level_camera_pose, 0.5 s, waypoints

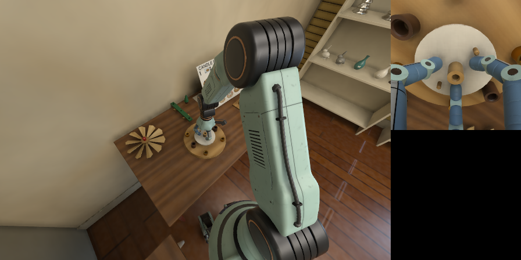R 53 665 445, 1 100 0, -60 1 -80, 42, tips 0 -29 146, 25 14 147, -25 14 147. Base. Camera 725, 0 82 58, 100 0 0
R513666361501600500440501420042t500500500i500500500m500500500 B500500500

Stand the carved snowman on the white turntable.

R515660360501600500440500420042i501500500m499501500
